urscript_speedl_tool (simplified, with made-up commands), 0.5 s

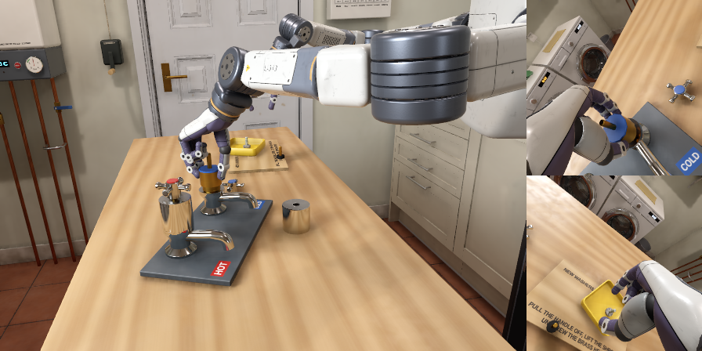R -14 216 1135, 0 100 0, -99 0 -13, 25, tips 15 19 125, 15 74 125, 7 44 74, -10 41 66, -22 39 59. L -116 271 759, 1 100 0, 88 0 -48, 35, tips 15 -21 124, 24 -72 125, 6 -71 125, -9 -40 59, -21 -39 53. Base. Camera 368, -1 35 94, 100 4 0

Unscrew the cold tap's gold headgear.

right: speedl(in_tool([0.000, 0.000, 0.000, 0.00, 0.00, 0.00]), a=5)
right: rq_move(188)
right: set_thumb([0.000, 0.000, 0.000])
right: set_index([0.000, 0.000, 0.000])
right: set_middle([0.000, 0.000, 0.000])
right: set_ring([0.000, 0.000, 0.000])
right: set_little([0.000, 0.000, 0.000])
left: speedl(in_tool([0.000, 0.001, -0.001, 0.01, -0.01, -1.98]), a=5)
left: rq_move(202)
left: set_thumb([0.000, 0.000, 0.000])
left: set_index([0.000, 0.000, 0.000])
left: set_middle([0.000, 0.000, 0.000])
left: set_ring([-0.001, -0.003, -0.004])
left: set_little([-0.002, -0.004, -0.004])
set_base([0.000, 0.000, 0.000])
